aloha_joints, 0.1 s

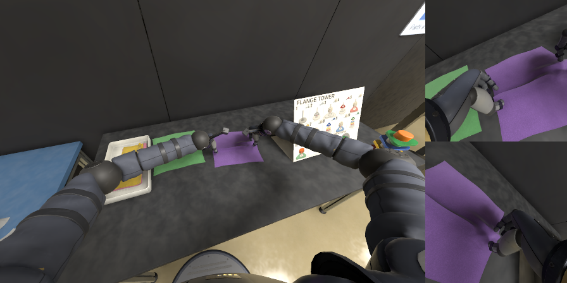R joints 65 52 -78 89 47 -55 42, 628 -302 28, -1 -9 -100, 100 6 -1, 15, tips 15 26 124, 15 68 126, 6 43 74, -10 41 65, -22 39 60. L joints 65 10 -84 78 34 -59 89, 609 -94 26, 0 -36 -93, -100 -6 2, 15, tips 15 -26 124, 15 -68 125, 6 -43 74, -10 -40 66, -21 -39 59. Torso joints 689. Base. Head -8 46. Camera 129 -11 582, 69 -10 -72, -14 -99 0
[1.141, 0.174, -1.473, 1.360, 0.587, -1.031, 1.553, 0.15, 0.015, -0.026, 0.124, 0.015, -0.068, 0.125, 0.006, -0.043, 0.074, -0.010, -0.040, 0.066, -0.021, -0.039, 0.059, 1.126, 0.903, -1.369, 1.549, 0.815, -0.958, 0.739, 0.15, 0.015, 0.026, 0.124, 0.015, 0.068, 0.126, 0.006, 0.043, 0.074, -0.010, 0.041, 0.065, -0.022, 0.039, 0.060, 0.689, 0.000, 0.000, 0.000, -0.141, 0.802]

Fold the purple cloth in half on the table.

[1.132, 0.167, -1.474, 1.334, 0.580, -1.011, 1.545, 0.15, 0.015, -0.026, 0.124, 0.015, -0.068, 0.126, 0.006, -0.043, 0.073, -0.010, -0.040, 0.065, -0.021, -0.039, 0.059, 1.114, 0.898, -1.370, 1.538, 0.803, -0.945, 0.744, 0.15, 0.015, 0.026, 0.124, 0.015, 0.067, 0.125, 0.006, 0.043, 0.074, -0.010, 0.041, 0.066, -0.021, 0.040, 0.059, 0.689, 0.000, 0.000, 0.000, -0.140, 0.802]
